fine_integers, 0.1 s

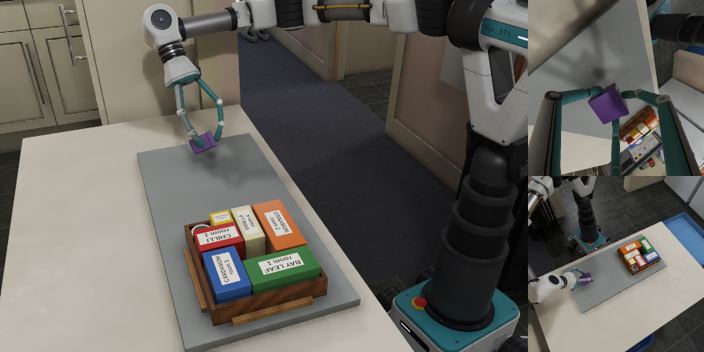R 552 -383 77, -11 58 -81, -22 78 59, 49, tips 0 -37 199, 14 9 199, -34 19 200. Base. Camera 920 570 645, -40 -73 -55, -88 48 -1
55193,-38252,7739,3835,-29310,-9635,4925,0,-3685,19935,1446,920,19881,-3411,1908,19974,0,0,0

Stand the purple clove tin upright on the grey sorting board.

55801,-35571,8075,1160,-28437,-10759,3437,0,-2918,19765,739,532,19666,-2257,958,19760,4,-17,1
